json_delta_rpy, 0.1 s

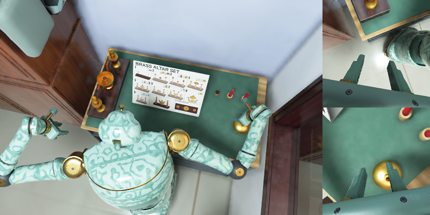R 212 -624 129, 28 16 -95, 49 -87 0, 40. L 331 298 268, 14 -26 -95, -88 -48 0, 47. Base. Camera -107 -131 1444, 34 -6 -94, -23 -97 -2

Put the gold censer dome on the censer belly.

{"right": {"position": {"x": -7.3, "y": -9.8, "z": -6.4}, "rotation": {"roll": 0.3, "pitch": -0.3, "yaw": 1.0}}}
